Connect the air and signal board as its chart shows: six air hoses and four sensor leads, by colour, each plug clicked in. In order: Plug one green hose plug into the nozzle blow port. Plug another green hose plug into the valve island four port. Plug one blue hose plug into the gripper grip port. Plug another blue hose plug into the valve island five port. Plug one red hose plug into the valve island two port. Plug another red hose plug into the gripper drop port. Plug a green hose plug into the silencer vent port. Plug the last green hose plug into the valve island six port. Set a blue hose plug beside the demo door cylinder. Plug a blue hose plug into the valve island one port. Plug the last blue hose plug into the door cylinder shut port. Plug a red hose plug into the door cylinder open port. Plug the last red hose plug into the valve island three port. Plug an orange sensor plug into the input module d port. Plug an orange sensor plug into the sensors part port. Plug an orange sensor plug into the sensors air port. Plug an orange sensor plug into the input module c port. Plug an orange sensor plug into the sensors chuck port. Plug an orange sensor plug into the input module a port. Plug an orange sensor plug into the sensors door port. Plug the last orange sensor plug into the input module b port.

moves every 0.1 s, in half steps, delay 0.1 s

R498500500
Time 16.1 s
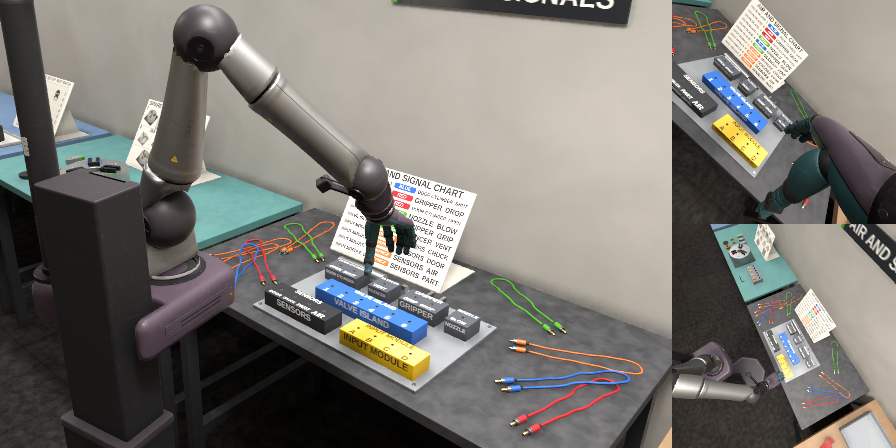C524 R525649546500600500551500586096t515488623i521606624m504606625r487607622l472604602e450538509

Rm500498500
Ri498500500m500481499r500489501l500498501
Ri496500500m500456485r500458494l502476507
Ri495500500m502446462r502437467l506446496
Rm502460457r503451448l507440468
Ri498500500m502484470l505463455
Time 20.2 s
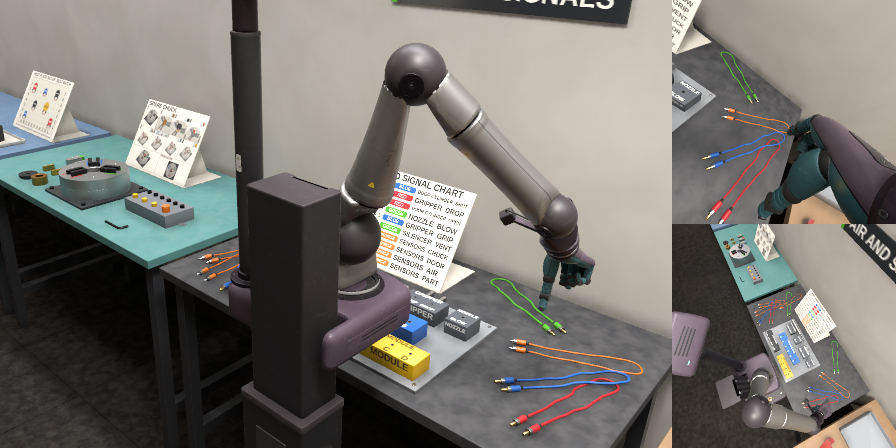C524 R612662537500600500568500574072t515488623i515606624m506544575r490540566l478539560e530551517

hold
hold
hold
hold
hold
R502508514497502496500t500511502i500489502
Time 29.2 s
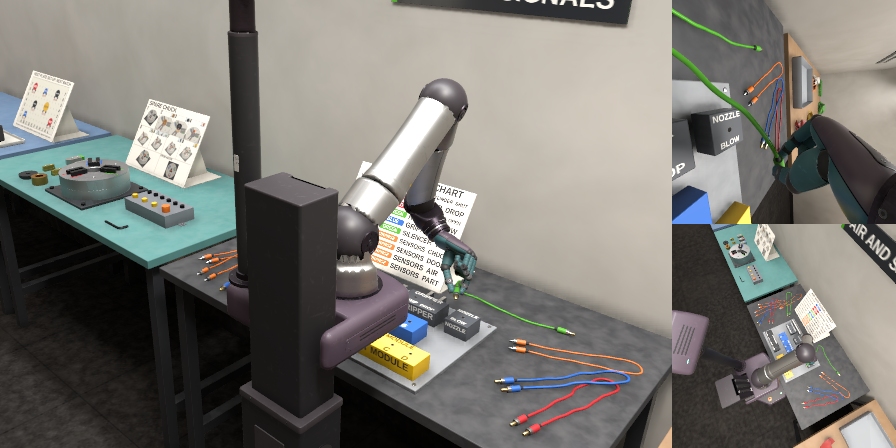C524 R576694599487577438598500479002t515534624i516557626m507545563r490543556l478542551e556578587

R506496499547504491500t503515495i502484494
R508500499547502491500
R508502501547502491500
R508506501547502489500
R508510501547502489500
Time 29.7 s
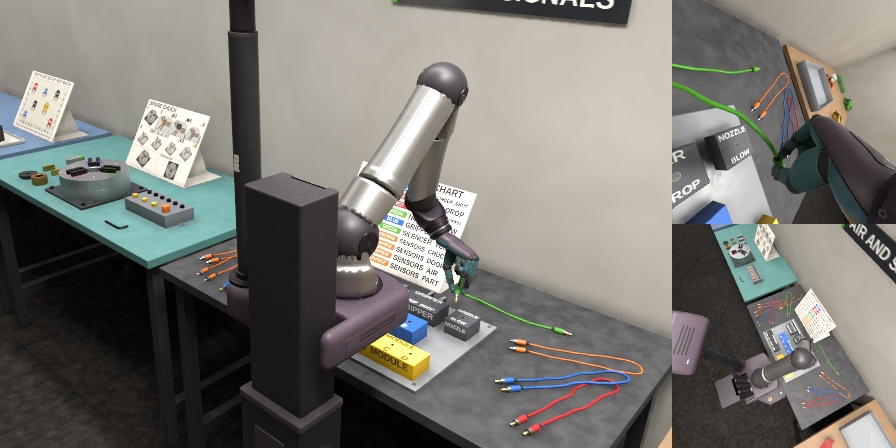C524 R578695600493594468597500477003t516533624i516557626m507545562r490543555l478542550e553568577

R508512501547502489500
R508514499547502489500t502520493i504480492m500500501
R508516501547504489500t502518494i503482493
R506518499547504489500
R506518501547502489500t502516495i499483493
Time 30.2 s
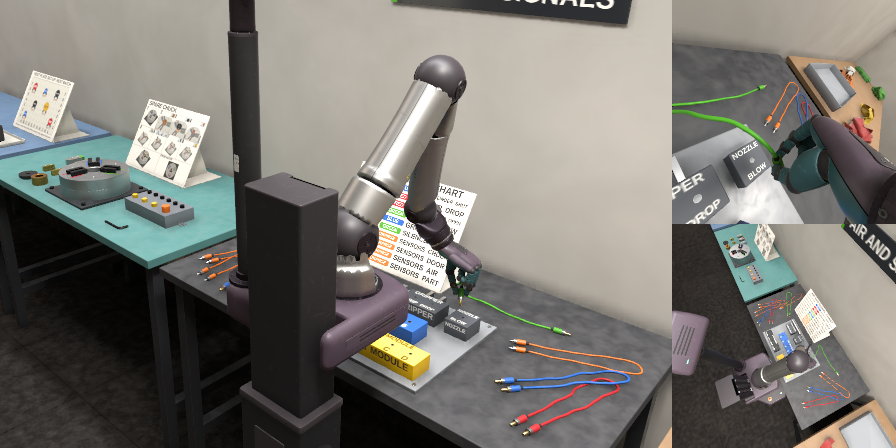C524 R580698602501600501597499476002t516534624i519558626m507545563r490543555l478542550e551565573

R506518499549502489500t502518494i503482493
R508518501549502489500t502516495i503484494
R506520501549502489500t502518494i503482493
R505520503549502489500
R502520502549502489500
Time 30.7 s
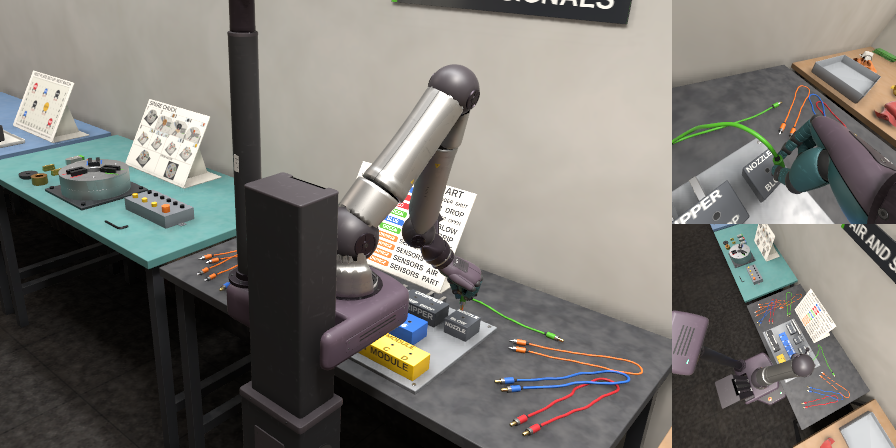C524 R582702603510594534596499474003t516533624i516557626m507545563r490543555l478542550e559570571

R502518500547502489500t502517495i503484494
R500518498543502489500t503520493i504481492
R498516498537502490500t503523491i504477490
R495516497531502491500t503526489i503474488
R495516497523502492500t503519493i500481492m500500499
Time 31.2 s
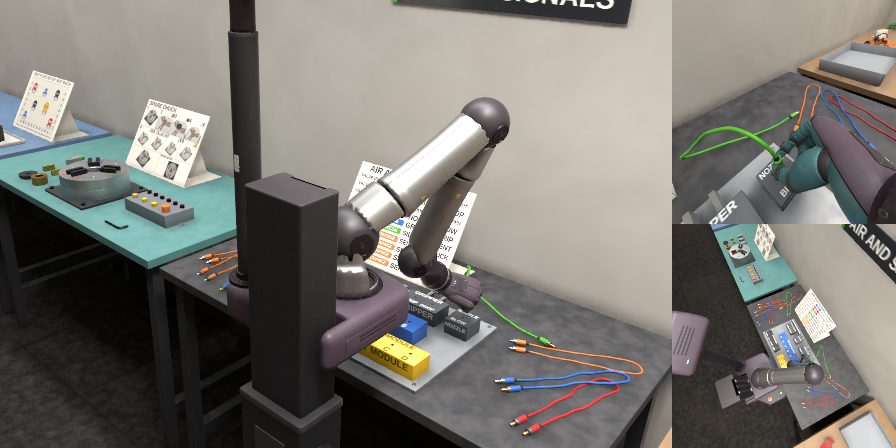C524 R583706605518578561596500472002t516534624i519557626m507545563r490543555l478542550e575586569

R497514496516500496500t503516495i500483494
R500508498510500497500
Ri502483493
hold
hold
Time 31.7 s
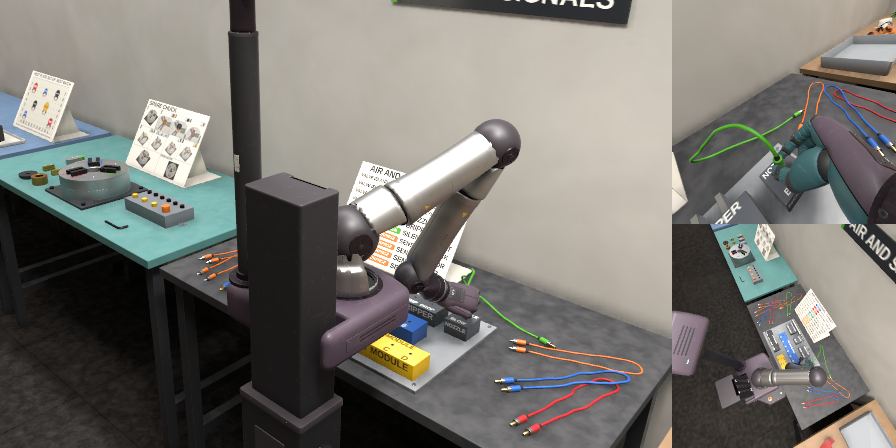C524 R583708605521570569596500471003t516534625i516558626m507545562r490543555l478542550e581595569

hold
hold
hold
hold
hold
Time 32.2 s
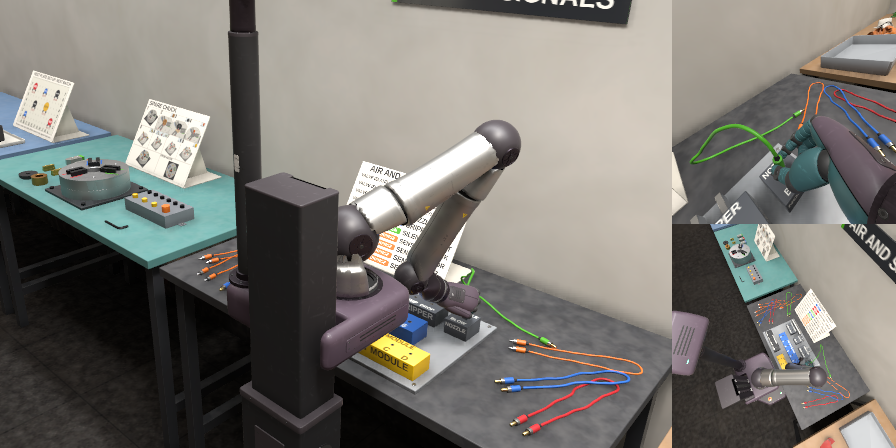C524 R583708605521569569596500471003t516533625i516557626m507545562r490543555l478542550e581595569

hold
hold
hold
hold
hold
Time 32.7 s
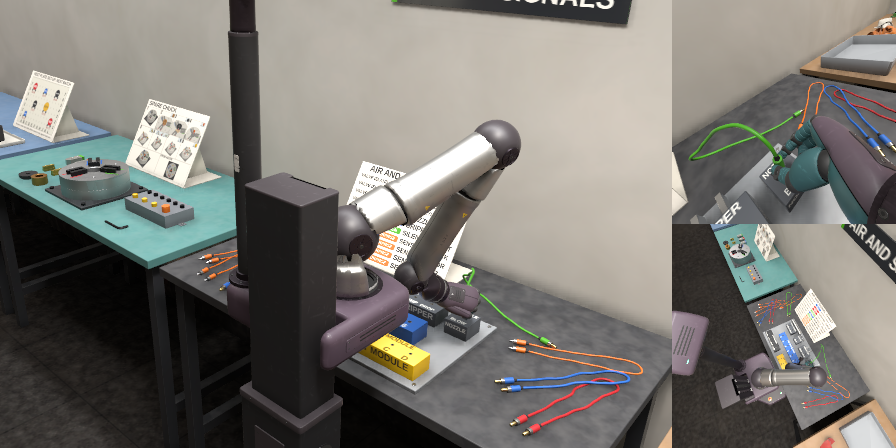C524 R583708605521569569596500471003t516533625i516557626m507545562r490543555l478542550e581595569

hold
hold
hold
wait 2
Rt501517494i503484494m500500501
hold
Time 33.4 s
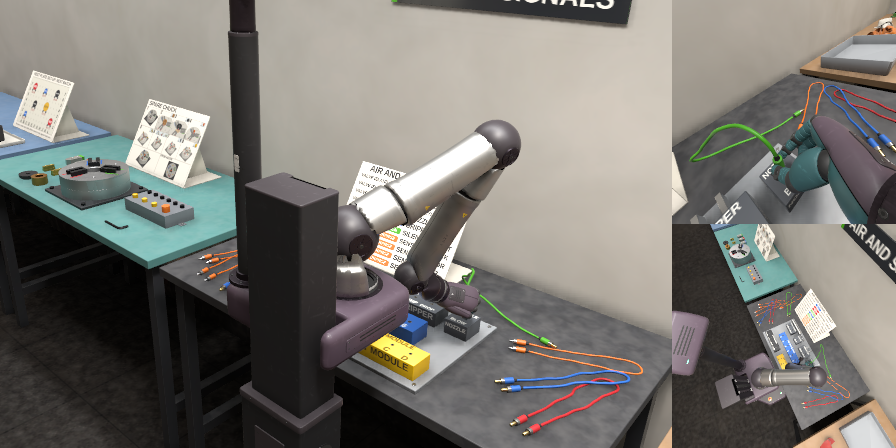C524 R583708605521569569596500471003t516533625i516557626m507545562r490543555l478542550e581595569

hold
hold
hold
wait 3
R502500498
R505502495
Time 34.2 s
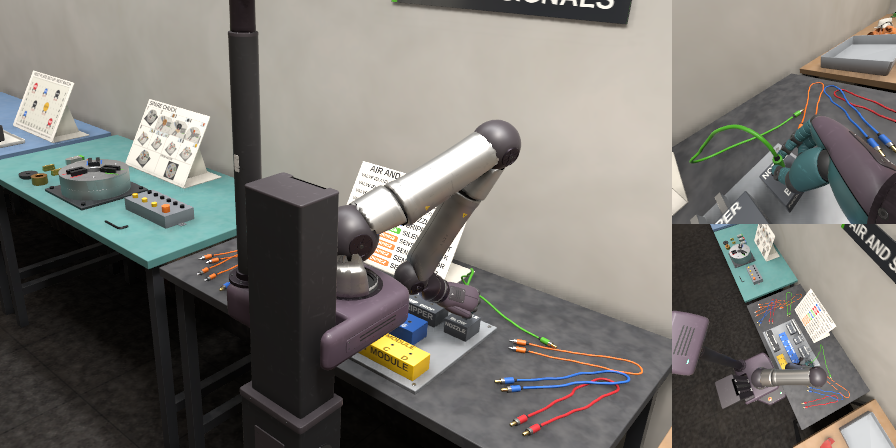C524 R583708605521569569596500471003t516534624i516558626m507545563r490543555l478542550e581595569

R505504495
R503506495
R502508498
R500510498
R498512498
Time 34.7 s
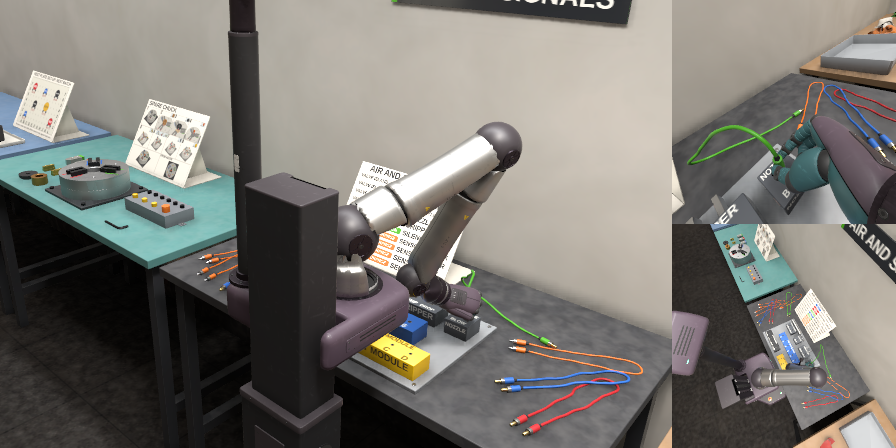C524 R584709604521569569596500471003t516534624i516558626m507545563r490543555l478542550e581596569

R498512498
hold
Rt500518493i502482493
Rt500521492i503479491
Rt501525490i505476489
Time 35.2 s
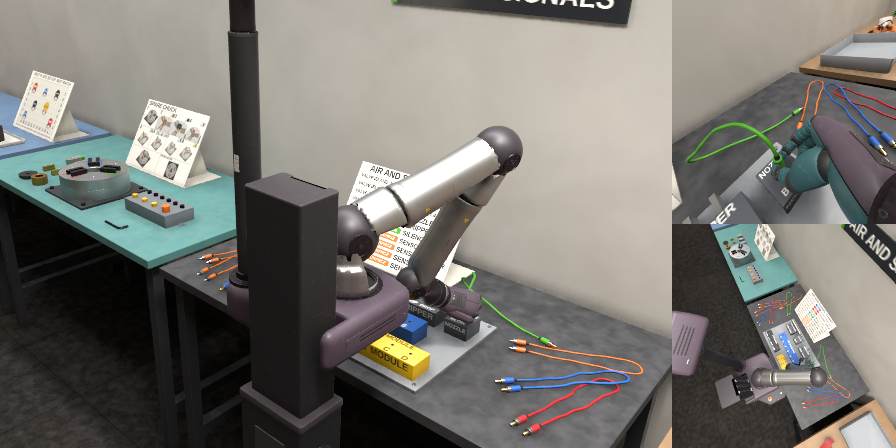C524 R584711604521569569596500471002t517534624i516558626m507545563r490543555l478542550e582598569

Rt501528488i505473487
Rt501530486i505470485
Rt502533484i507467482
hold
hold
R498502498t502533484
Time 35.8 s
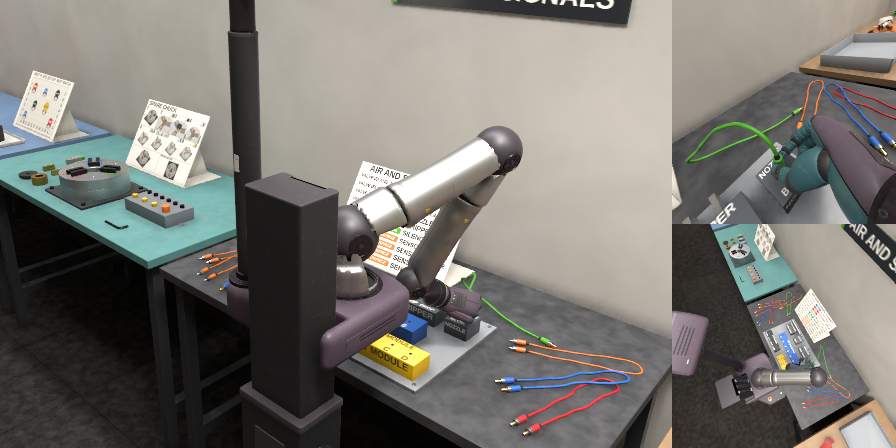C524 R584711604521569569596500471002t517535624i516557626m507545563r490543555l478542550e582599569

R496506499
R494510499
R494514499
R492518499
R492520499i507466481
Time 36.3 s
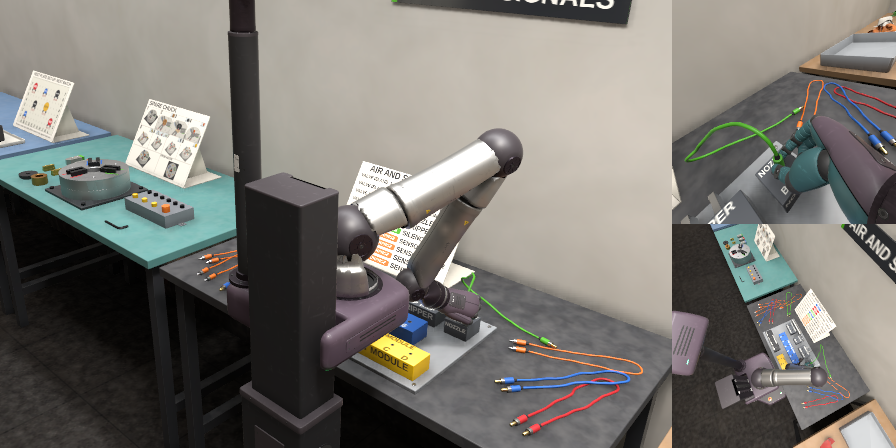C524 R584712604521569569596499471001t517535624i516558626m507545563r490543555l478542550e583600570

R490524502
R490524502
R490526502
R492522501
hold
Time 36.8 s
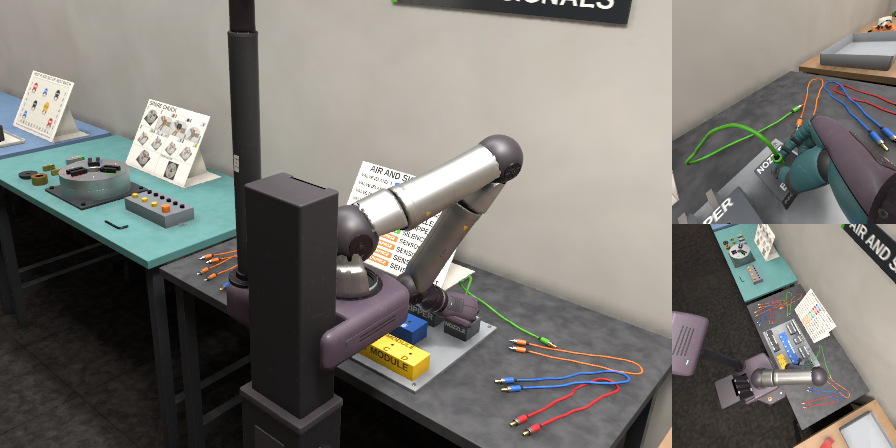C524 R583714604522569569596499471001t517535624i517558626m507545563r490543555l478542550e584603571

hold
R494512501
R496506501
R496504501e503498493
hold
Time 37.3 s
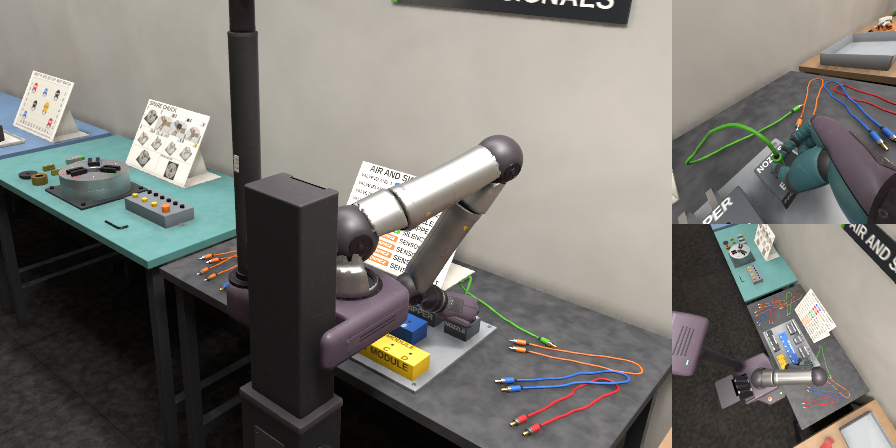C524 R583714604522569569596499471001t518535624i517558626m507545563r490543555l478542550e584604571

R496506501
hold
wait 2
R498500500
R500494500
hold
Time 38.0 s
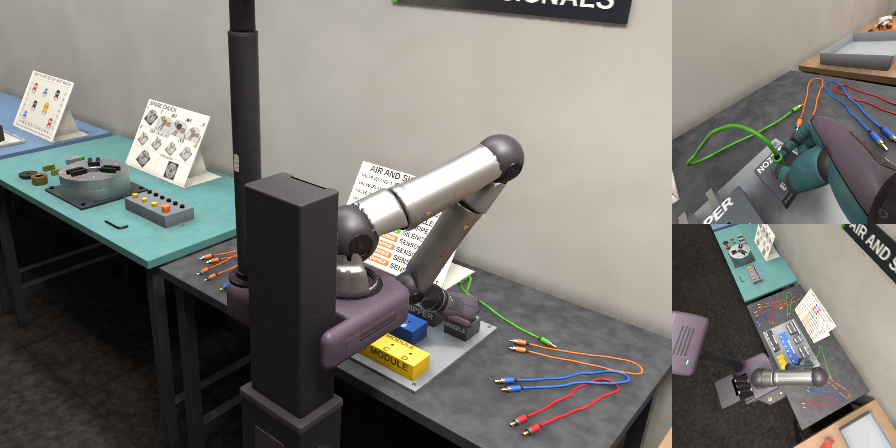C524 R583714604521569569596499471001t517535624i516558626m507545563r490543555l478542550e584603570

Rt503532484
R498496498t503526489i505471486m500500499
Rt502518493i504479491m500501499l500501500
hold
Rt502522491i503475489
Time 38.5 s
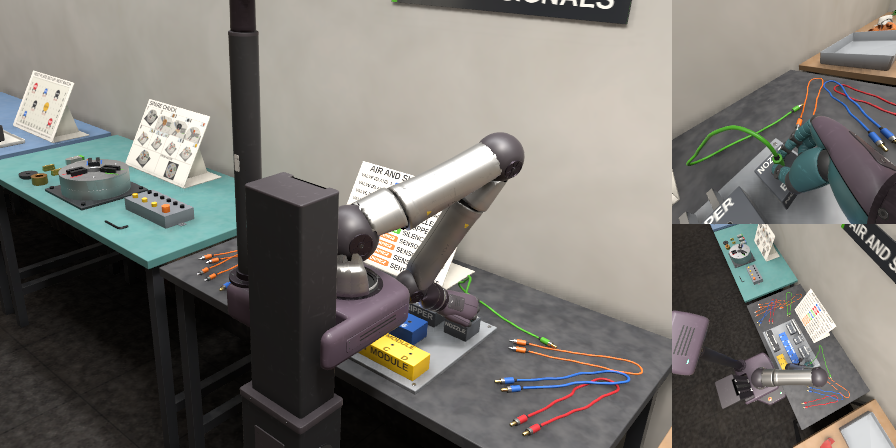C524 R583713604521570569596500471002t516534624i518558626m507545562r490543555l478542550e583602570

R500496498t503526490i503472487l501500500
Rt504529487i504469484m500499501
Rt505532485i506466482
Rt506534484i507465481
hold
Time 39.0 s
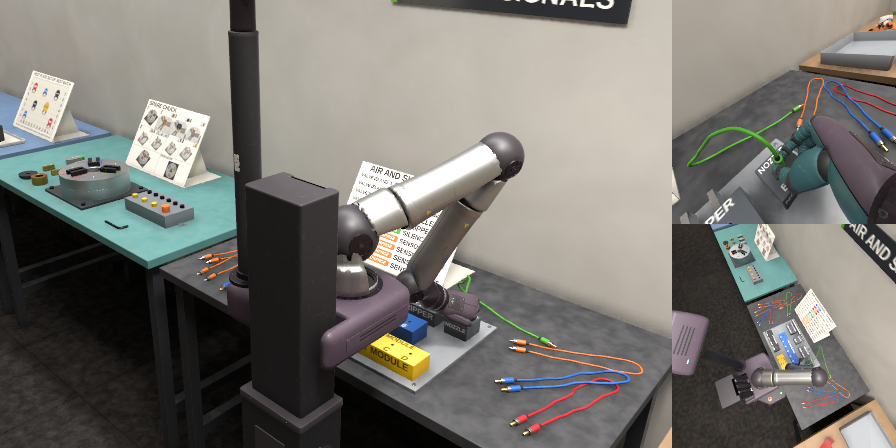C524 R583713604521569569596500471002t515535624i516558626m507545563r490543555l478542550e583602570

Ri507466481
Rt505529487i506470485
Rt502513496i502487495
Rt500499500i500501500
Rt500497500i500503500
Rt500496500i500504500
Rt500492500i499508499m500498503r500498504l500498503
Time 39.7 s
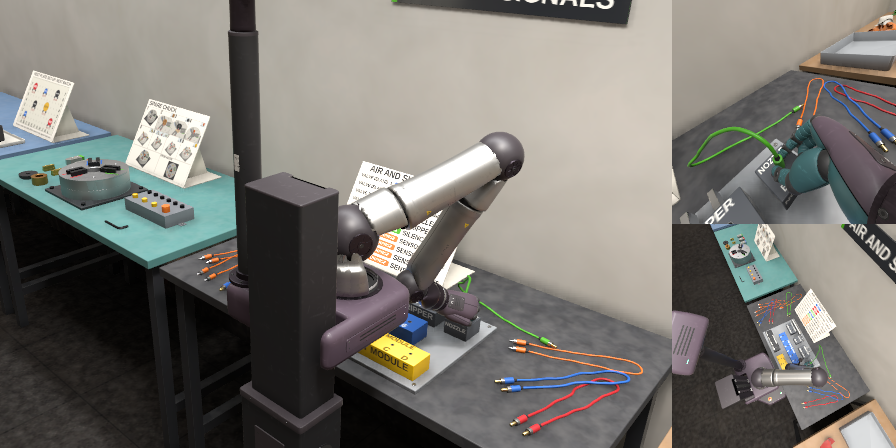C524 R583713604521569569596500471006t515532624i516561626m507545563r490543555l478542550e583602570

Rt500494500i499506499m500497505r500499503l500499503
Rt500498500m499499507r500498507l501498505
Rr500499504l500499503
R497486490i500499500m500500504l501498503
R493468481m500500502r500500502l501499503
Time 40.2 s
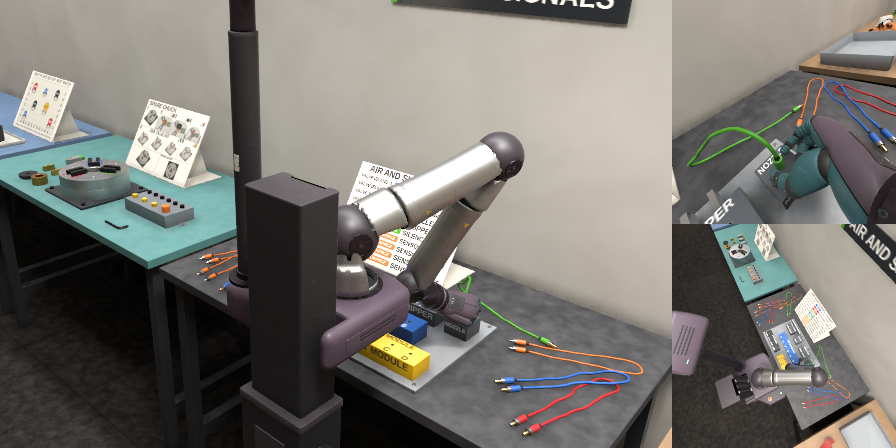C524 R583713604521569569596500471013t515527624i515568625m506543570r490541562l478540556e583602570

R493446469496498501500m500500502
R497430464492494501500m500500502r500500502l500500502
R512436472483488505500m500501502r500500502
R528454486473482506500l500500501
R544472497465478507500m500501501
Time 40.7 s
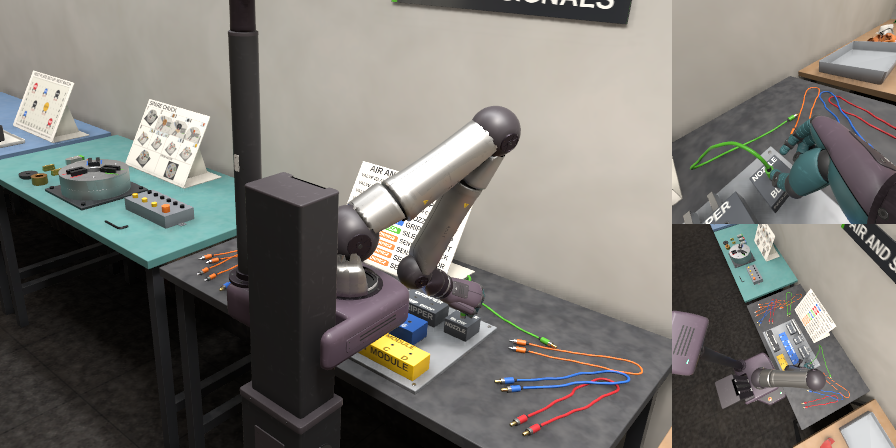C524 R583702599517574565597500476012t515527624i515567625m506543573r490541565l479539559e578587564

R551482502461476508500m500501501
R553488504460474506500
R553490504460474504500
R553494504460474502500
R553494504460476500500
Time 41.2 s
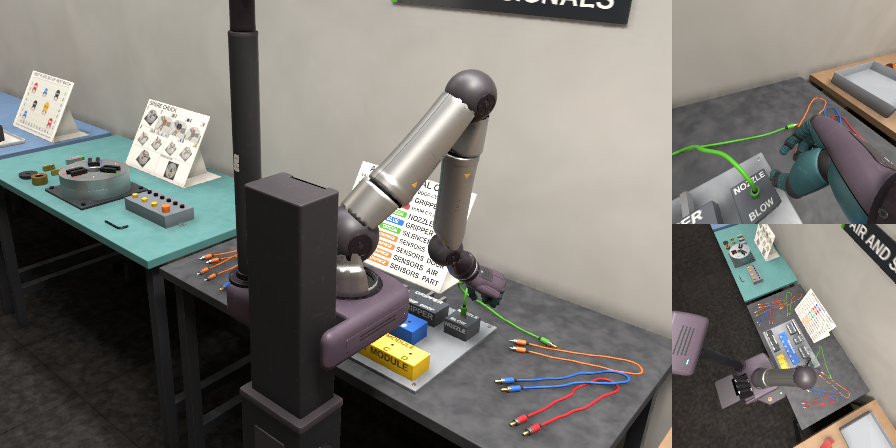C524 R594700598503590544600500494013t515527624i515566625m507544574r490541565l479539559e564569561

R553496504460476500500
R554496506459474498500
R554496506459474496500
R552496506459474494500
R552498506460476492500
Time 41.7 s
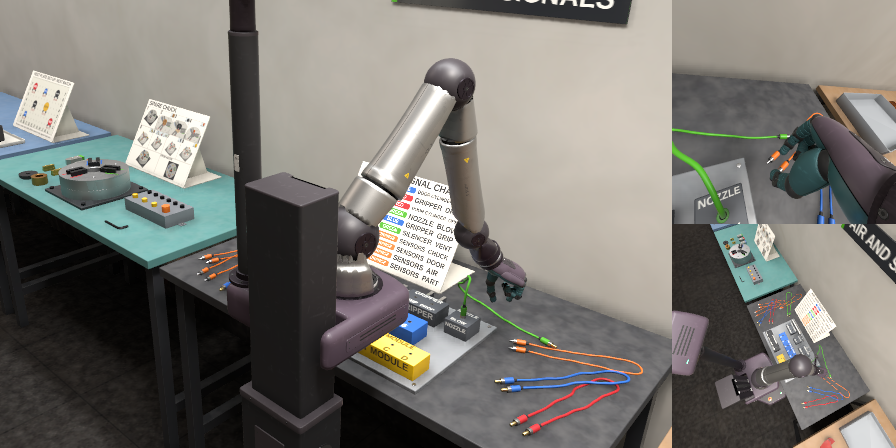C524 R605700598498599515599500512013t515527624i515566625m507544574r490541565l479539559e555566570

R550498507460476492500
R549498505460474490500
R549498505462474488500
R551498504461474486500
R551498504463474485500
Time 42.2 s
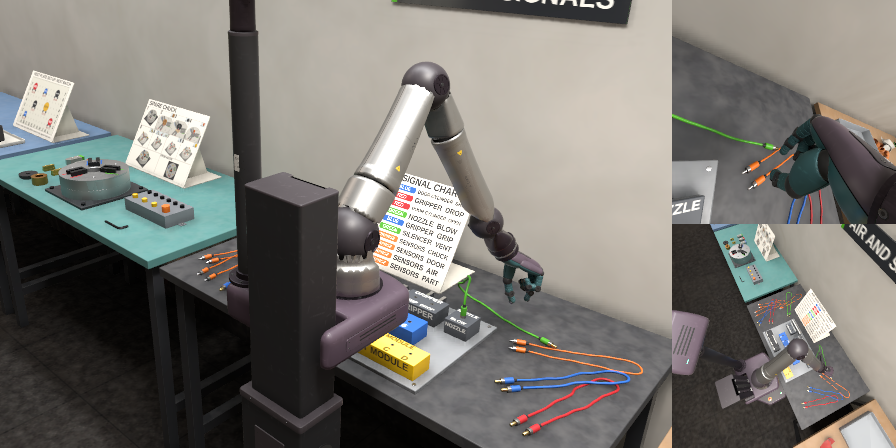C524 R616700599504599487595500531013t515527624i515566625m507544574r490541565l479539559e546571587

R549504505463474483500
R549512503463476481500
R547524503463476481500
R545534503464476479500
R541546504469476480500
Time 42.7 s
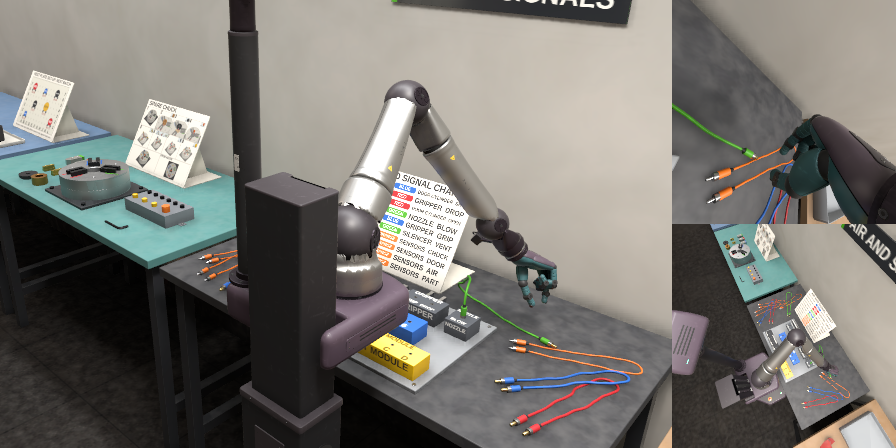C524 R627702599520591463588500547013t515527624i515566625m507544574r490541565l479539559e539583604

R535552503471476480500
R524558500477480483500
R514564498482486487500
R508558497489492492500
R502546498495496495500
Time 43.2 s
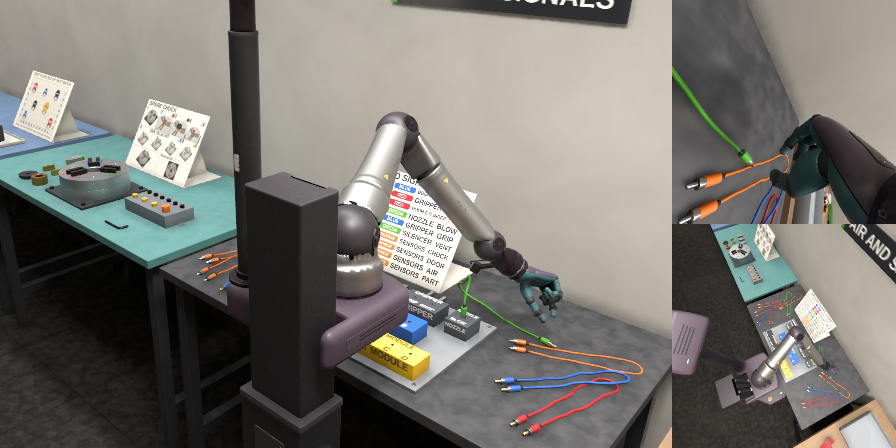C524 R634713599536579450580501560013t515527624i515566625m507544574r490541566l479539559e536604617

R500528498
hold
R500504498
hold
hold
R500512498495498497500t500502500i500499500
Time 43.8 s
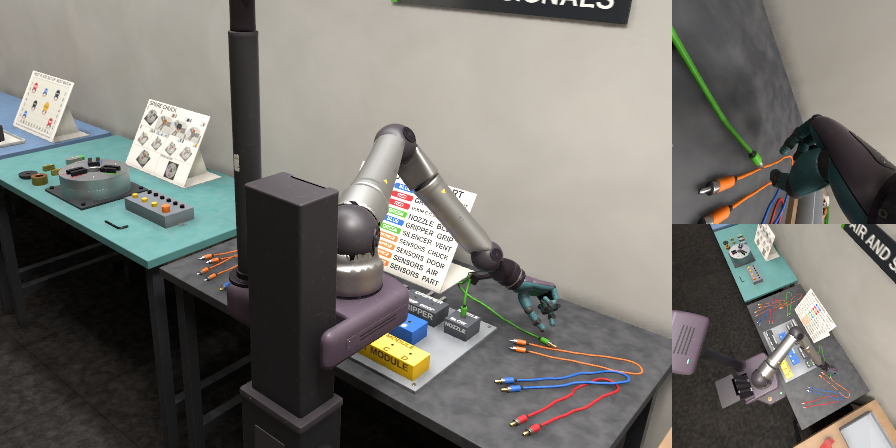C524 R634718599538578450580500560013t515527624i515566625m507544574r490541566l479539559e535612619

R500528498491498493500t500507498i501493498m500500499r500500499l500500499
R498542500486496490500t500503499i501497499m499500500r499500500l500501500
R496546501484496488500t500508498i501492498m500500498r500500498l500501499
R496542499488498490500t501512497i502489497m500500497r500500497l501500497
R498534498t501512496i501488496m500500497l501500497
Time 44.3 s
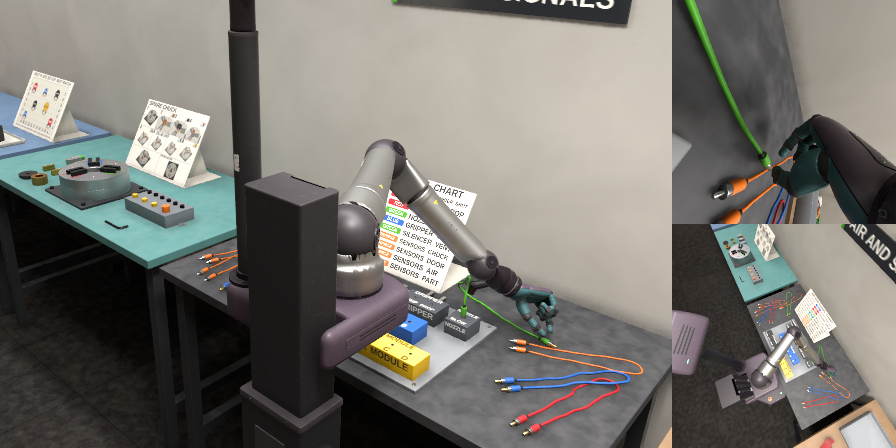C524 R634724599542573446579501562005t516533623i516561624m506544573r490541565l479539559e529624623

R500524498t499492503i498508503m500500502r500500502l500500502
R500518498t499488504i498512504m500500502r500500502l500500503
Rt500486504i498512504m500500502r500500502l500500502
Rt501493501i499504500m500500501r500500502l500500501
Rt500498500m500500501
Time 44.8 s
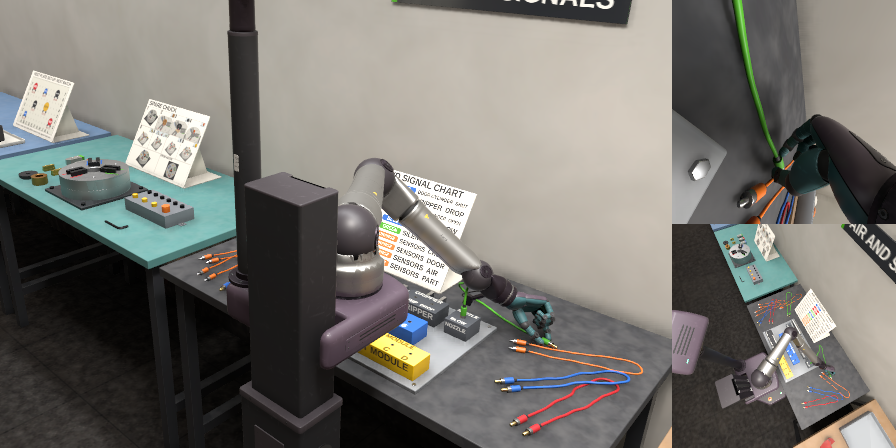C524 R634729599544570444579500562010t515530625i515565626m506544573r490540565l479539559e525635625

Rt500509500i501493500r500500501
R500500498t500507500i500496500
Rt500507500i500495500
Rt500502500i501494500
Rt501506498i501494498r500500499
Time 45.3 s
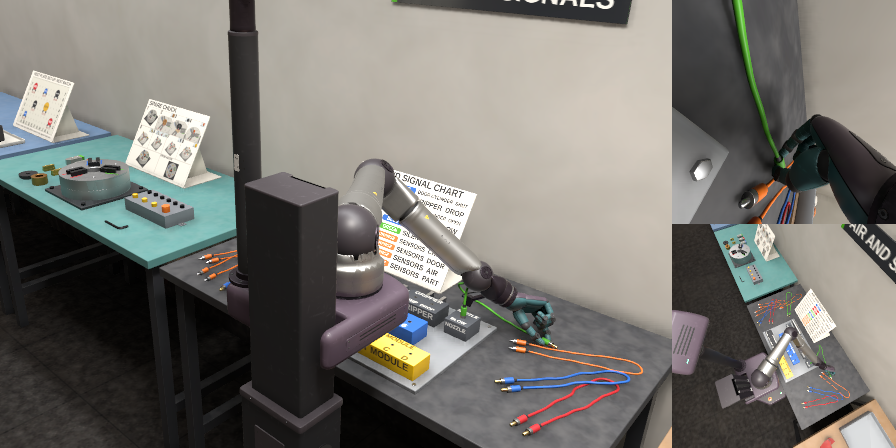C524 R634730599544570444579500562004t514533625i515561626m506544574r490540566l479539560e525635625

Rt502512496i502489496m500500497r500500497l500500498
Rt502518494i503485494l501500497
Rt501511496i501490496m500500497r500500497
Rt501509497i501491497m500500497r500500497l501501497
Rt501507498i501492498m500500497r500500497
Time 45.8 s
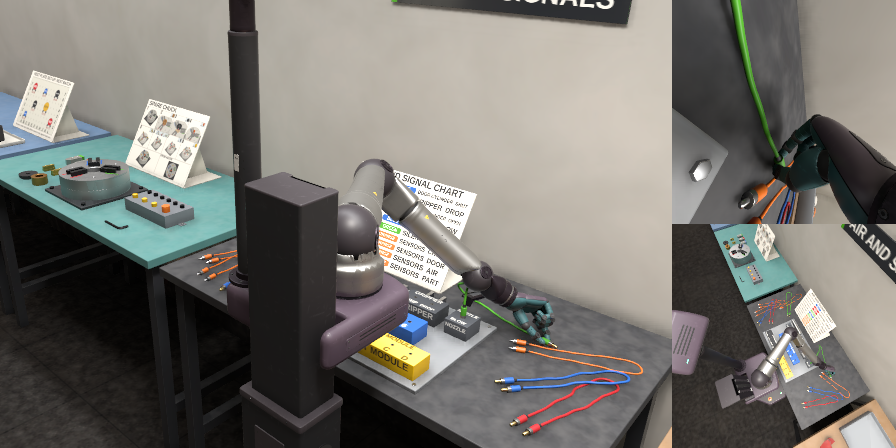C524 R634729599544570444579500562002t515535624i516560625m506544571r490540563l479539557e525635625

Rm500500497r500500497l500500498
Rm500500497r500500497l500500498
Rm500500497l500500498
hold
Rm500500497r499501499l500501499
R499490496t502512496i502489496l500501499
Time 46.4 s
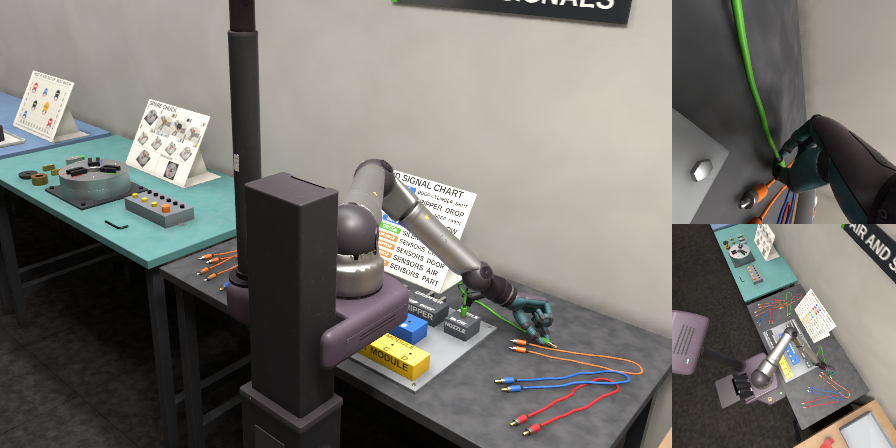C524 R634729599544570444579500562003t515534624i516560626m507544566r490540558l479540553e525635625

R499472496t502516495i503485495r500501499l500501499
R501444496m500501499r500501499l500501499
R503414495500504500500i502485494r500501499
R505394495500514500500t502516495r500501499
R505386493500526500500
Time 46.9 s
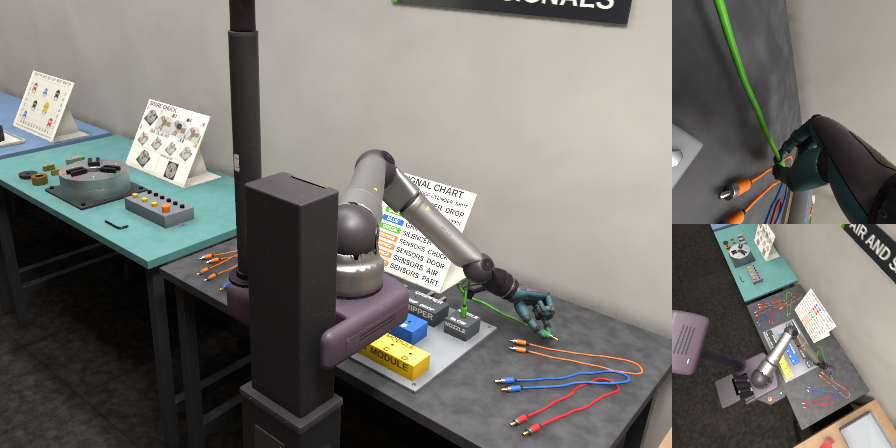C524 R634722599544570444579500562002t515535624i516559626m507545563r490542557l478542552e525627625

R507388493500536500500
R509396493500542500500t502518494i503483494r500501499
R509404495500544500500t502521492i503480492
R509408493500546500500t502519493i503482493m500500499l500500499
R509418491500546500500t503521492i504480492
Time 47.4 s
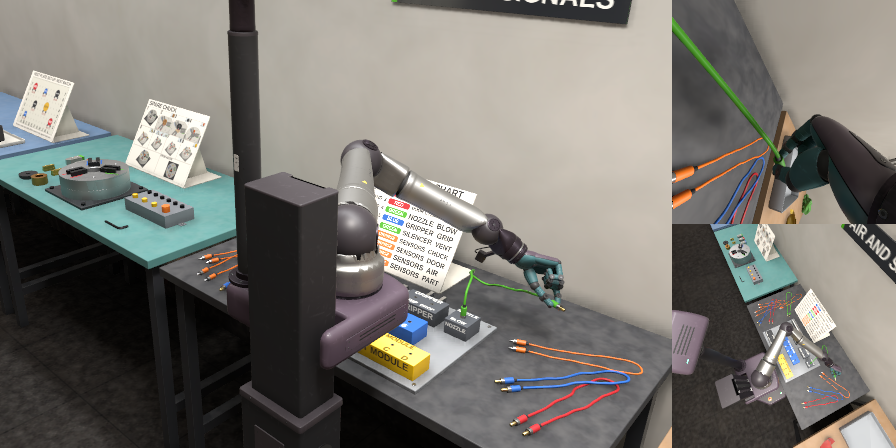C524 R635700597529570435591500541002t515535624i516559625m507545563r490543556l478542551e516624626

R509434491500546500500t502517494i503483494
R510456488498546500500t503520492i504480492
R510476488498546500500t503517494i502483493e540546498
R510490486498546500500t502515495i500484494
R510498488500544500500t504514495
